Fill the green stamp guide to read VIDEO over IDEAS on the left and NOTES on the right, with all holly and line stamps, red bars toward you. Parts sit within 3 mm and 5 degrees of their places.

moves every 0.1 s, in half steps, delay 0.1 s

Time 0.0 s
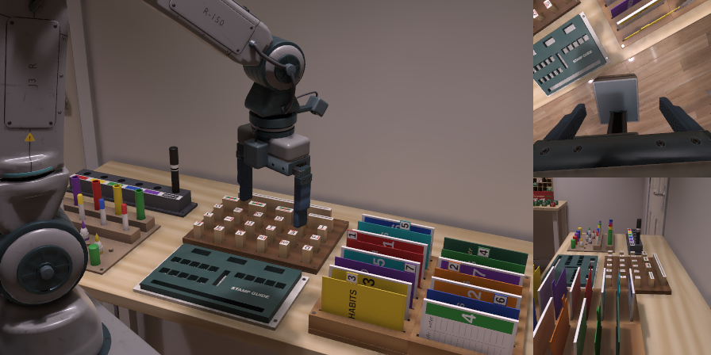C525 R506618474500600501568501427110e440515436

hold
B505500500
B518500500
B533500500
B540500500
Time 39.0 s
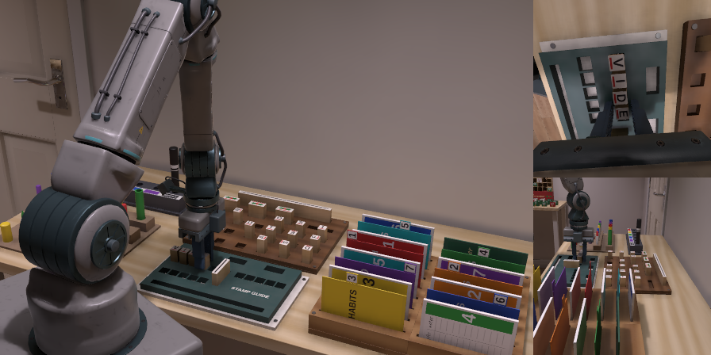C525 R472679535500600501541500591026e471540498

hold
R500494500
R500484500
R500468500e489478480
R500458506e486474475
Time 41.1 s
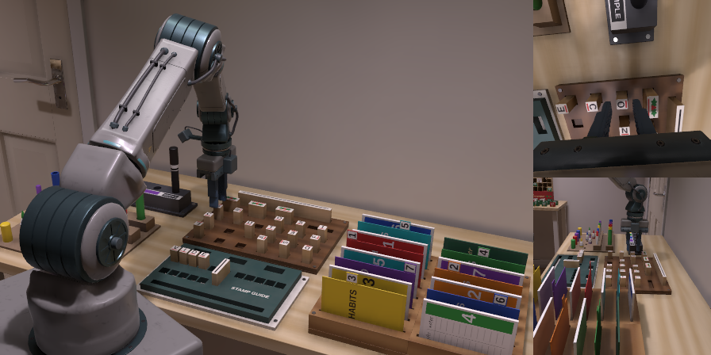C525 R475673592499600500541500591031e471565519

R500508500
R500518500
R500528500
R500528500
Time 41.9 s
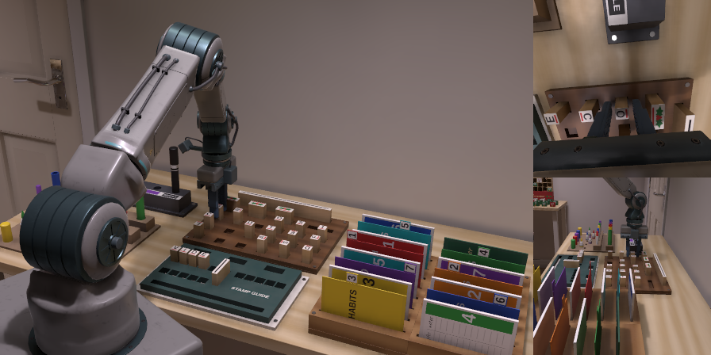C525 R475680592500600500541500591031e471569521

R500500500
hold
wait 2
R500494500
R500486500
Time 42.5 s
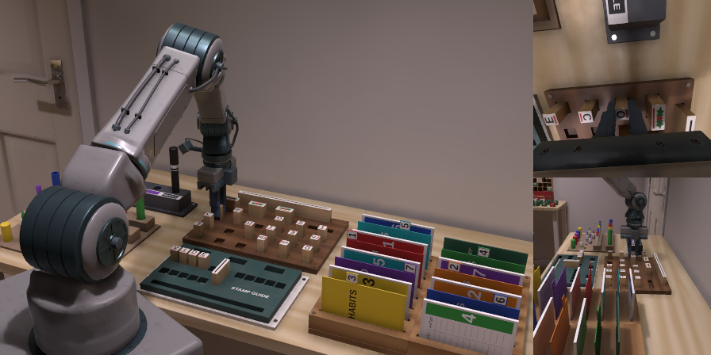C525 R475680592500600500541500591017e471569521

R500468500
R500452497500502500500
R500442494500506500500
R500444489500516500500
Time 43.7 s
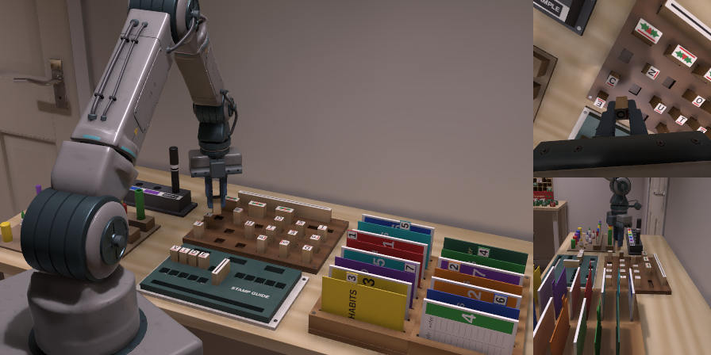C525 R476666572500600501599500510017e462547509

R503500424499616501500
R501500425499616501500
R503498424500616500500
R501498422500616500500e458476480
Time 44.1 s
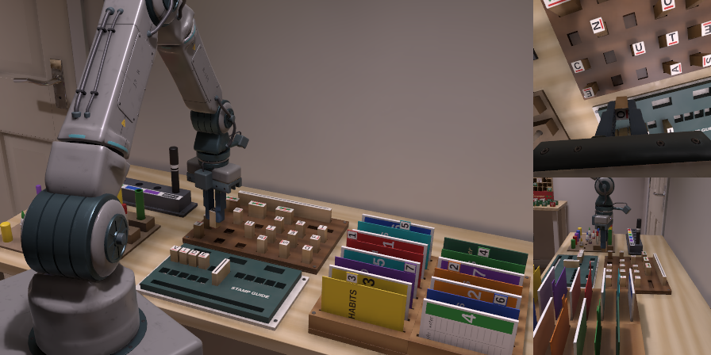C525 R476666557499600501576501435017e455540504

R501500422499616501500
R501500425499614501500
R503504432499604499500
R501508442499590499500
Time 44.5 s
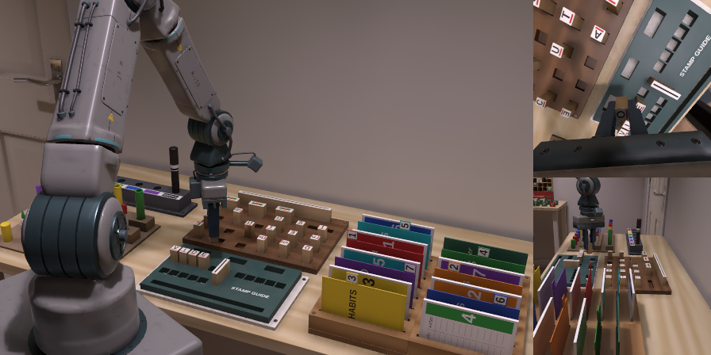C525 R477666541499600501506501400017e448535500

R500520460500560500500
R501530479500532500500
R501536493500512500500
R499536499
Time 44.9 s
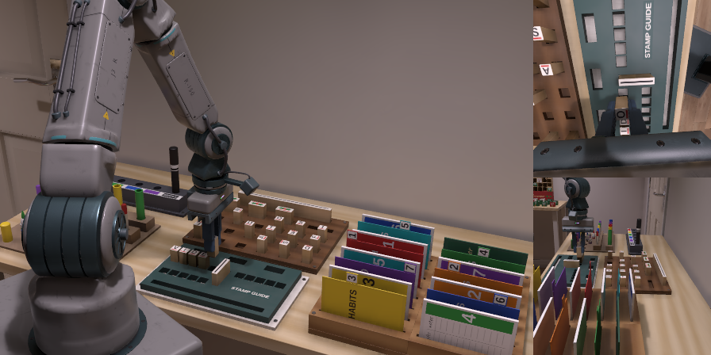C525 R477669533500600501461501408017e446535500

R499526501500500500500
R501514499
R500504500
hold
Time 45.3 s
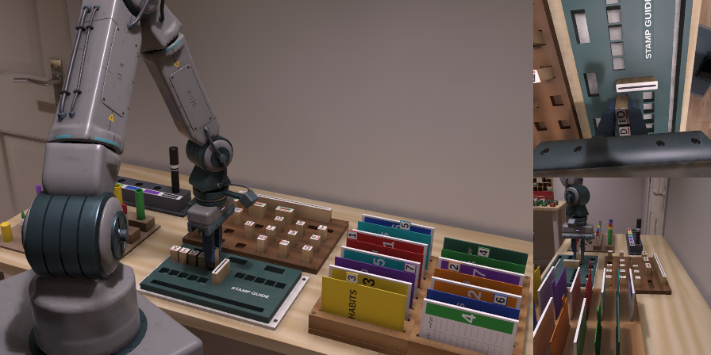C525 R477675533500600501459501409017e448538503

R500500500
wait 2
R500502500
R500504500
R500508500
R500510500
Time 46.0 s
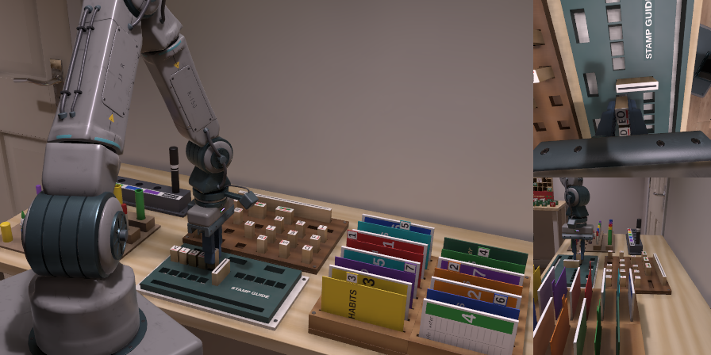C525 R477676533500600501460501409017e448539504

R500512500
R500512500
R500512500
R500510500
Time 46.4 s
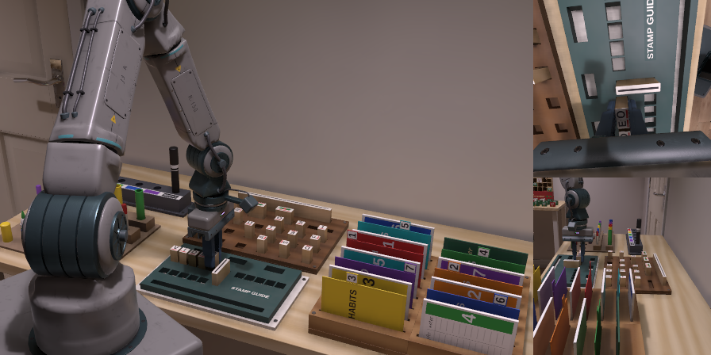C525 R477678533500600501459501409017e450540505

R500508500
hold
hold
hold
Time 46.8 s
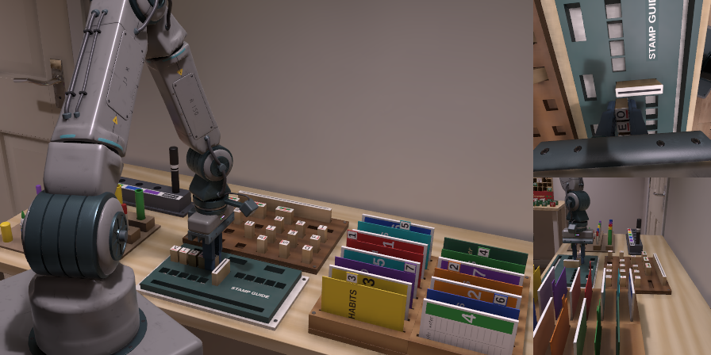C525 R477680533500600501460501409017e450541506

R500500500500500500510
R500500500500500500509
hold
hold
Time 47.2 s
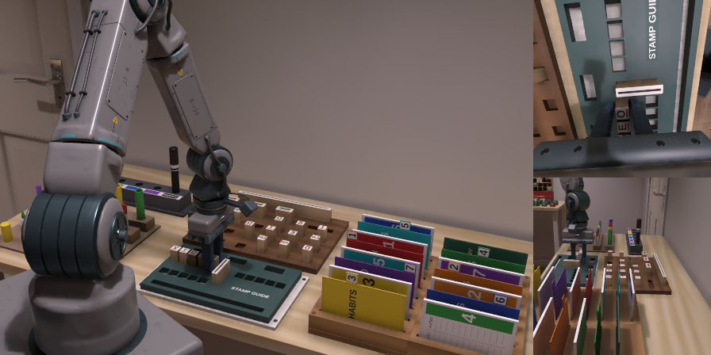C525 R477680533500600501460501409026e450541506

R500496500
R500490500
R500476500
R500462500
R511458506
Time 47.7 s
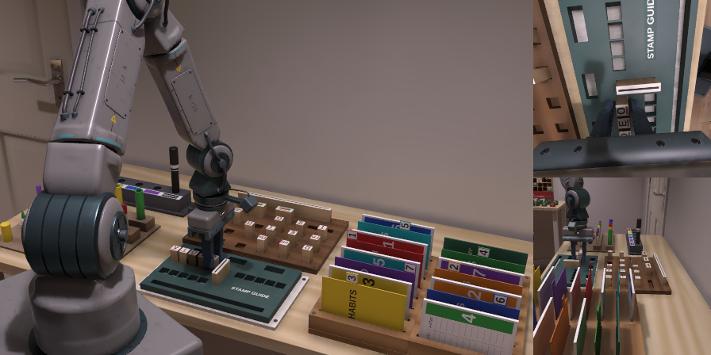C525 R477676533500600501459501409026e449540505

R530468515
R558482532500500500505
R585494548
R605498559
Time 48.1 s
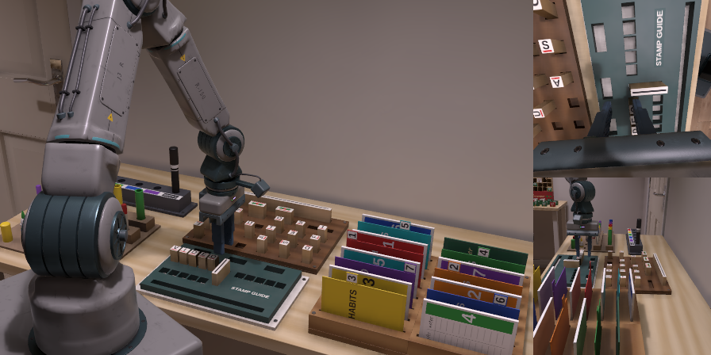C525 R485671537500600501460501408031e449538503

R615500563
R616500565
R616502565
R616502565
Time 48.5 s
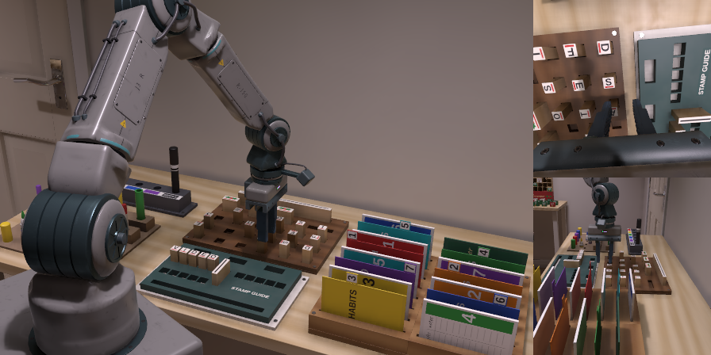C525 R507671550500600501460501408031e459547510

R616504565
R605506559
R586510549
R559510534
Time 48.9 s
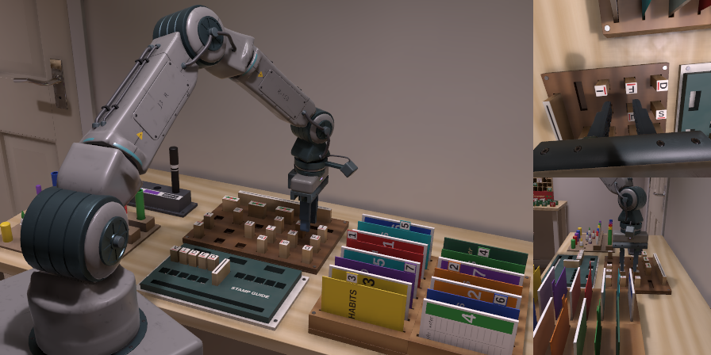C525 R529672562500600501460500408031e472561516

R533508518
R511504508
R503502503
hold
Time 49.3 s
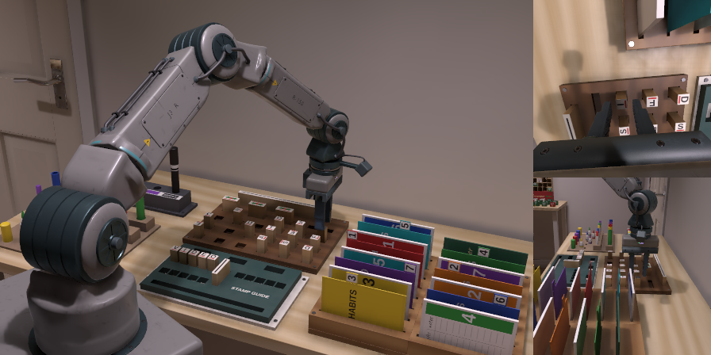C525 R535673566500600501460501408031e478568518

hold
hold
R500508500
R500516500
R500526500
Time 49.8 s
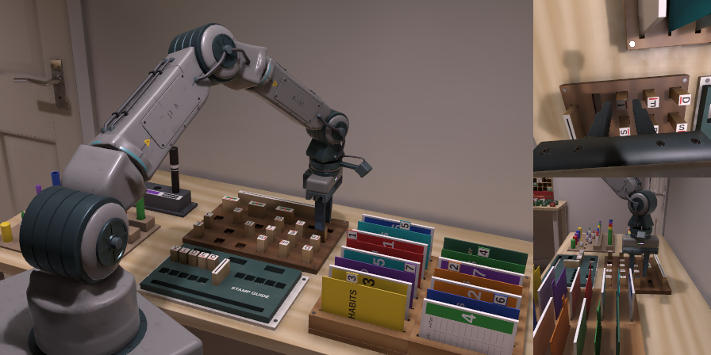C525 R535674566500600501460501408031e478568518

R500530500
R499528499
R500518500
R500508500
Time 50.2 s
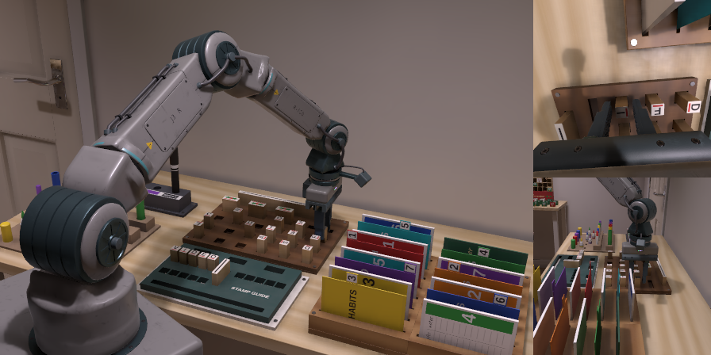C525 R535680566500600501460501408031e479571519

R500504500500500500479
hold
hold
hold
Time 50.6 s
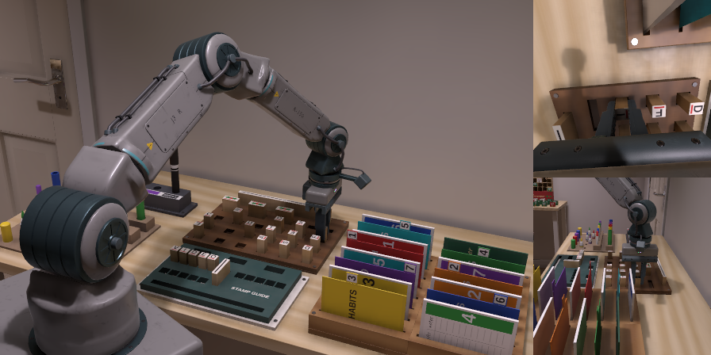C525 R535680566500600501460501408017e479572519

R500498500
R500494500
R500486500
R500470500
R499452499
R493442496
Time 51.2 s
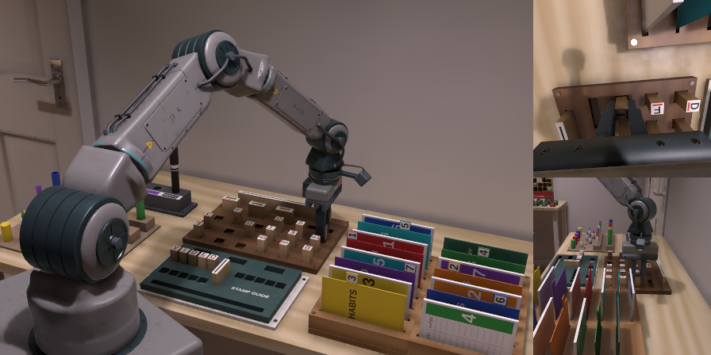C525 R535678566500600501460501408017e479570518

R482444490
R455458480
R426476469
R399490459e431438485
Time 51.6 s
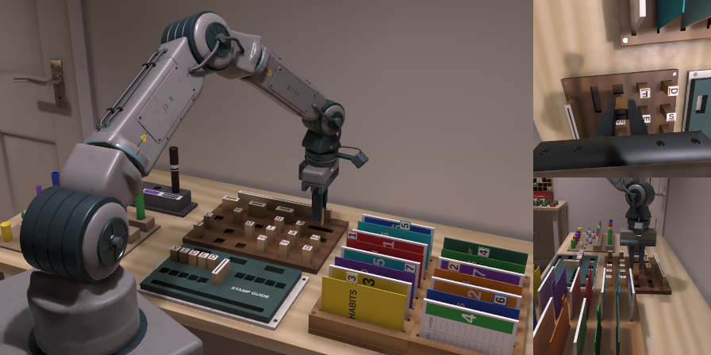C525 R531667564500600501460501408017e474561515

R385496454
R378498449
R377500448
R377500448
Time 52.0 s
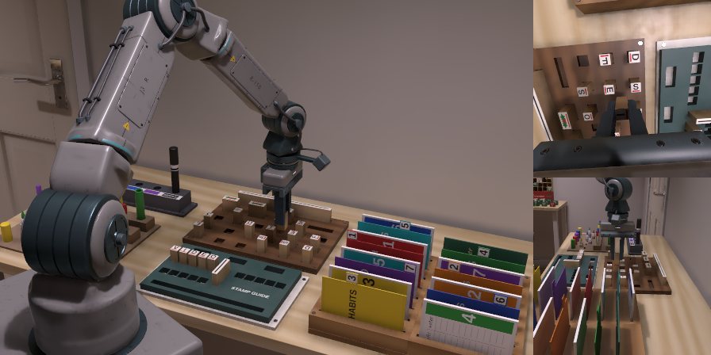C525 R510666555500600501460502408017e460549511

R377500448
R377500448
R377500448
R378500449
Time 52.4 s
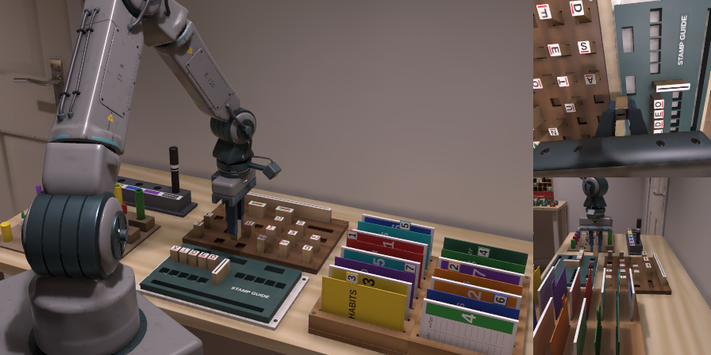C525 R485666545500600501460501408017e447538504

R381500449
R391502454
R407506461
R438518475
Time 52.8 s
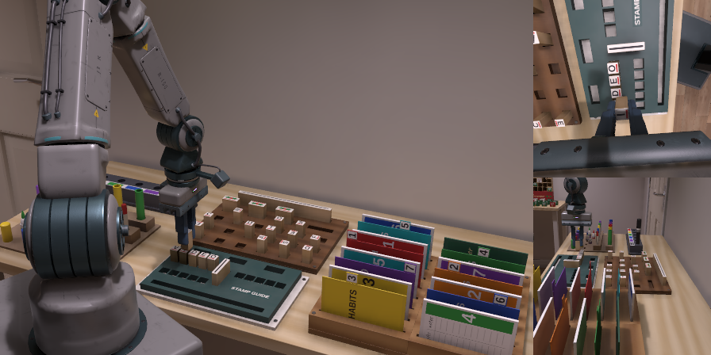C525 R461666535500600501460501409017e435532496

R466530486
R489538494
R497536500
R501526501
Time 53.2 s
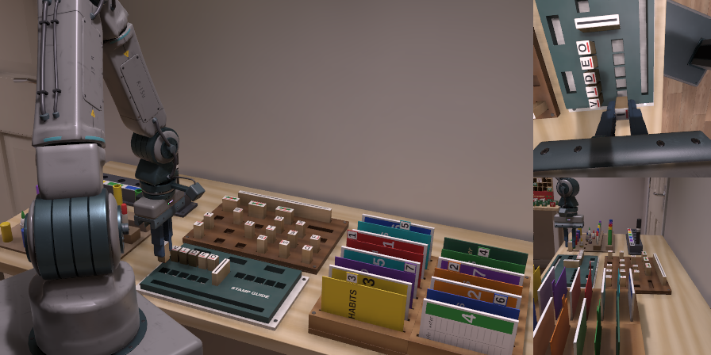C525 R452671531500600501460501409017e432533497

R500514500
hold
hold
hold
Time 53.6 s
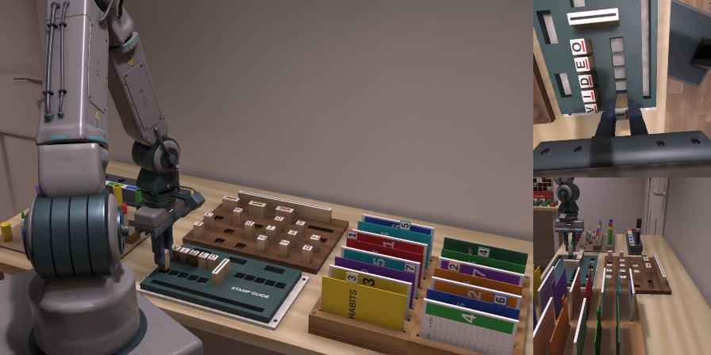C525 R452675531500600501459501409017e434536500

R501500501
R500504500
R500506500
R500510500
R500510500
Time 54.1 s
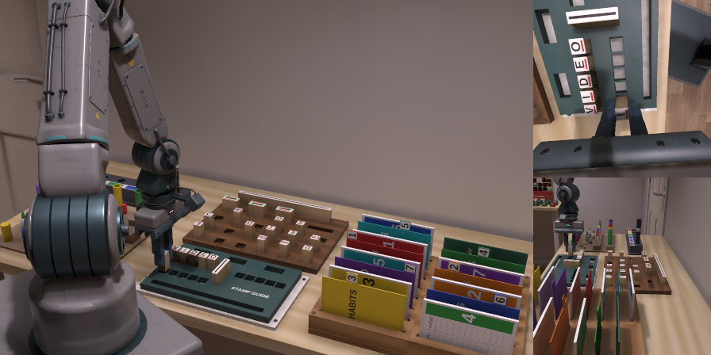C525 R452676531500600501460501409017e434536501

R500512500
R500512500
R500512500
R500510500
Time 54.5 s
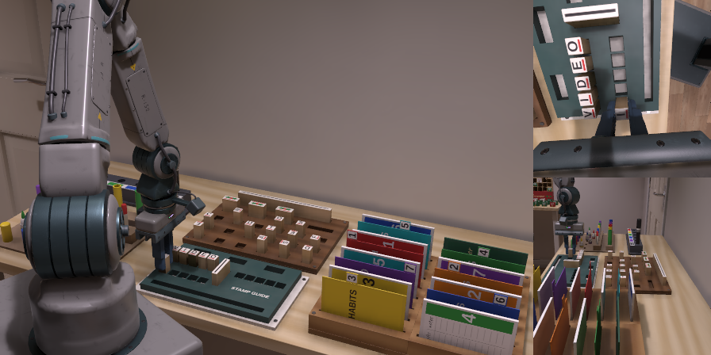C525 R452678531500600501460501409017e435537503

R500506500
hold
hold
R500500500500500500510
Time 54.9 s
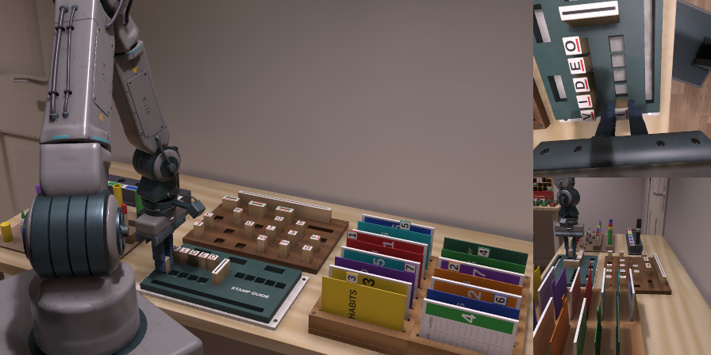C525 R452679531500600501460501409017e436538504

R500500500500500500509
hold
hold
hold
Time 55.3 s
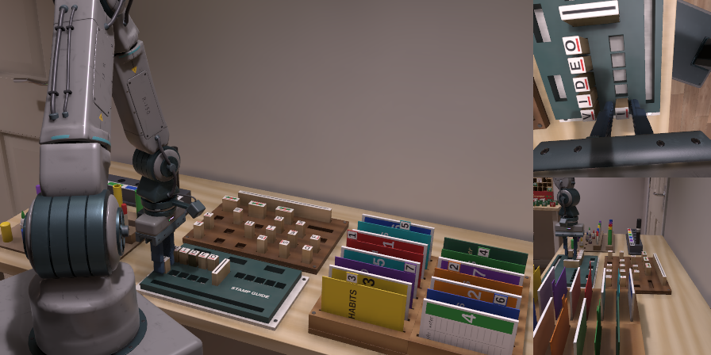C525 R452680531500600501460501409026e436538504

R500492500
R500484500
R500468500
R506458500
R523462503
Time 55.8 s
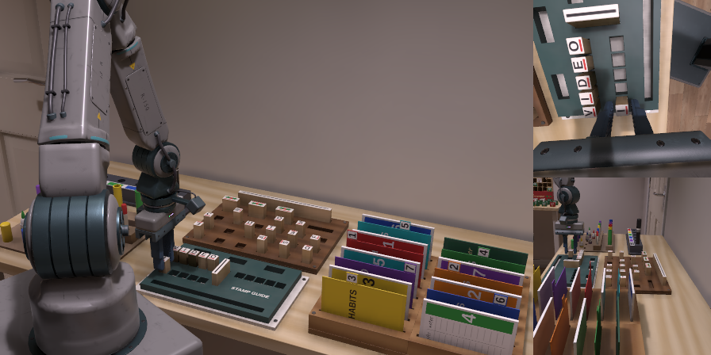C525 R452676531500600501460501409026e435536502

R544476507500500500505
R575490513
R600496518
R616500519
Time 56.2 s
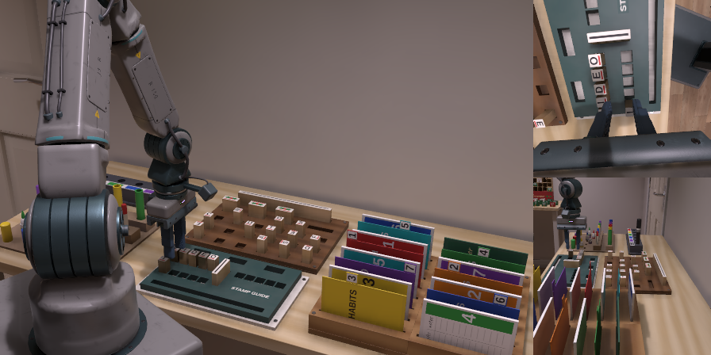C525 R460671532500600501460501409031e437534499

R622500519
R622500519
R623500521
R622500522
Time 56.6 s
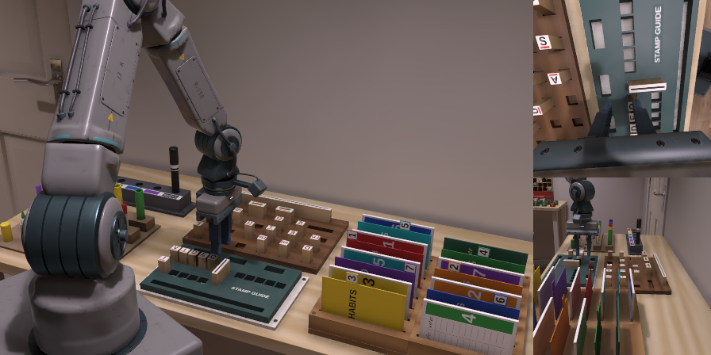C525 R484671537500600501460501409031e450538503

R622500522
R620502521
R616506519
R599510517
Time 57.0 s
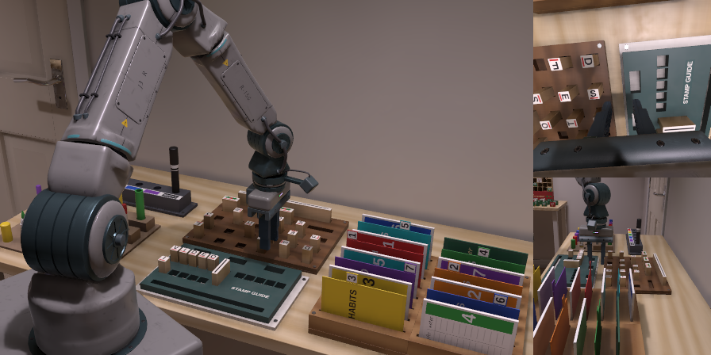C525 R509671541500600501460501409031e464545506

R578512512e541538515
R548510508
R523506506
hold
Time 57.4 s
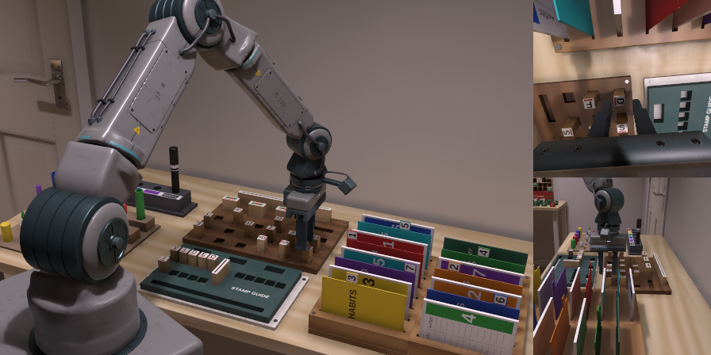C525 R525673544500600501460501408031e473552509

R500500500
hold
hold
R500508500
R500516500
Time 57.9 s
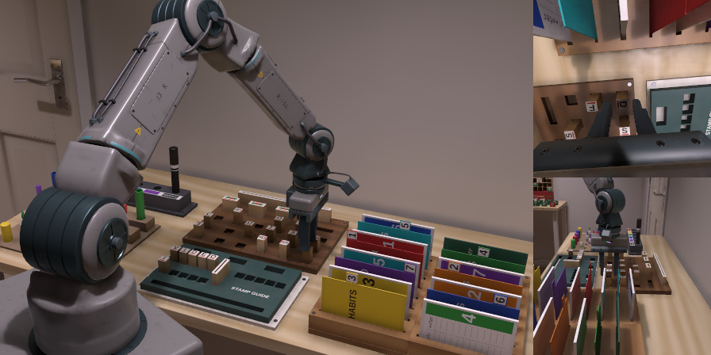C525 R526673544500600501460501408031e473553509

R500526500
R500528500
R500526500
R500518500
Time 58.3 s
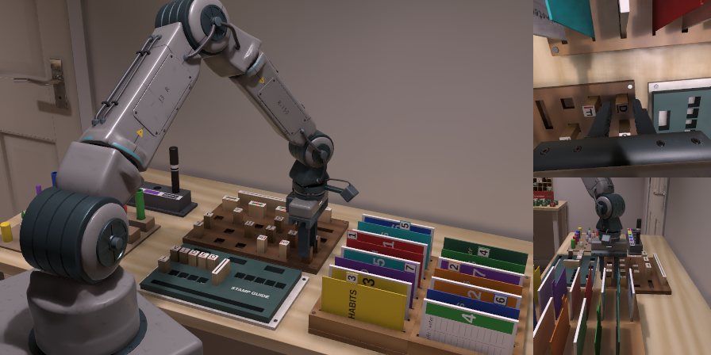C525 R526678544500600501460501409031e475555511

R500510500
R500504500500500500479
hold
hold
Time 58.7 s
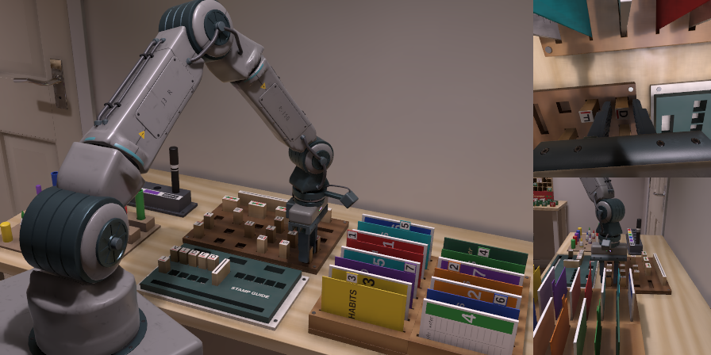C525 R526680544500600501460501409029e475557512

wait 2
R499496499
R499488499
R500468500
R500452500
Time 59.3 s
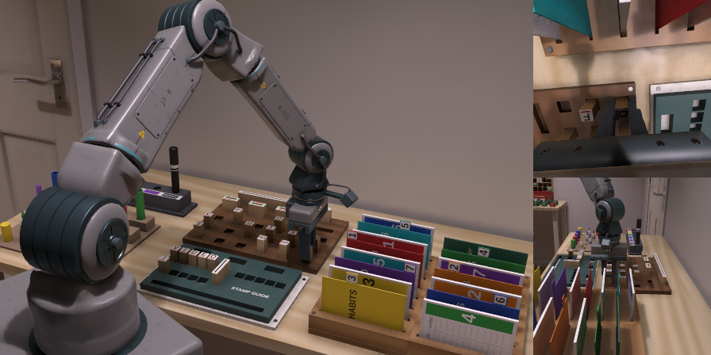C525 R526679544500600501460501409017e475556511

R496442499500494500500
R487444496500484500500
R469458492500458500500
R446476489500430500500
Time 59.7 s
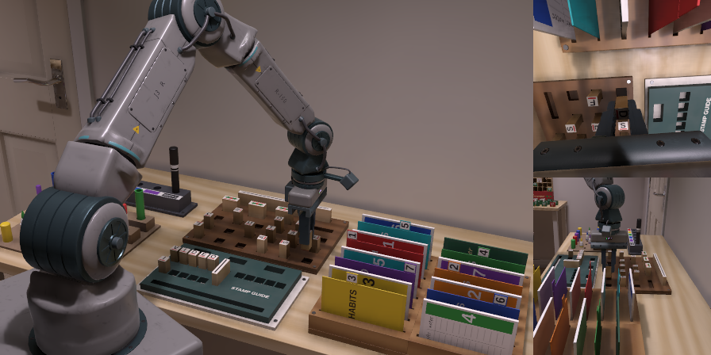C525 R525669544500600501464501407017e472550508

R428490485499406501500
R418496483499392501500
R414500479500384500500
R412500480500384500500
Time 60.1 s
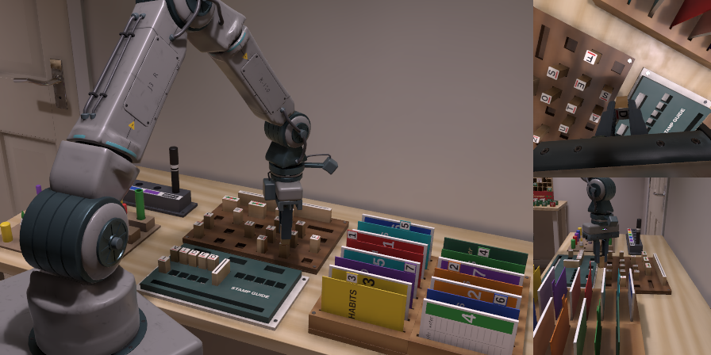C525 R512666541500600501522501402017e469541501

R412500480500384500500
R412500480499384501500
R412500480499384501500
R412500480500384500500
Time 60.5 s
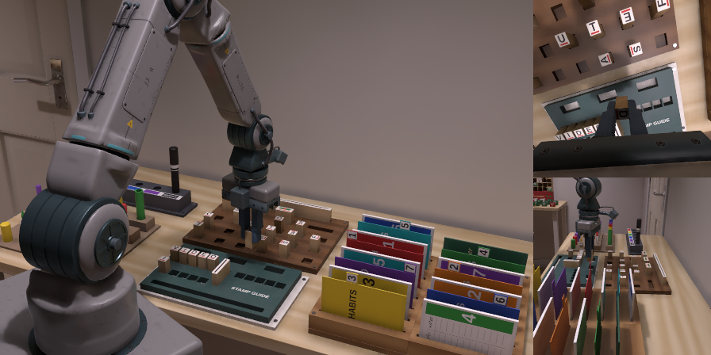C525 R494666537500600501586500449017e467535494

R412500480500384500500
R412500480500384500500
R412498480500384500500
R414500482500386500500
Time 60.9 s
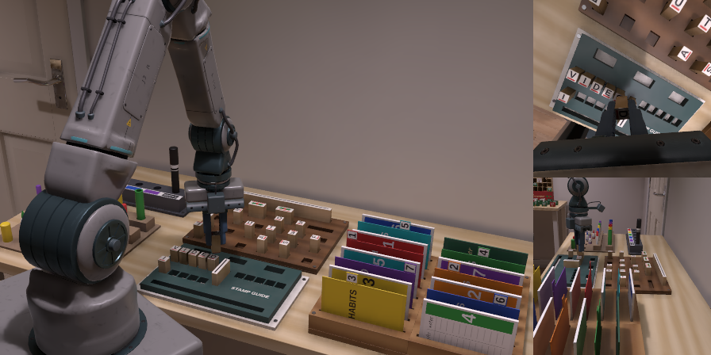C525 R476666533500600501596500527017e465531489

R421502483499396501500
R432508486499412501500
R456520490500440500500
R476530493500468500500
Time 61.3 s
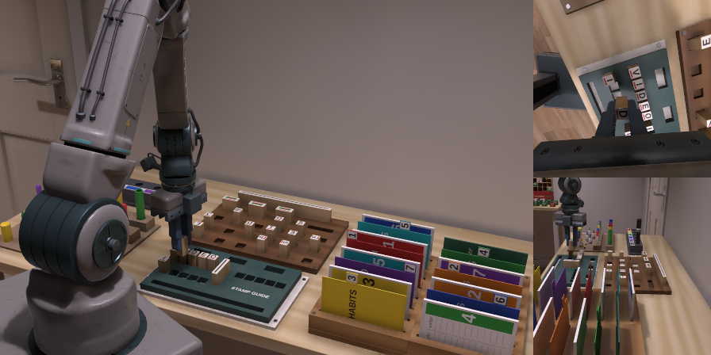C525 R460667529500600500554500584017e462530488

R492536497500488500500
R499536499
R500526500
R500514500
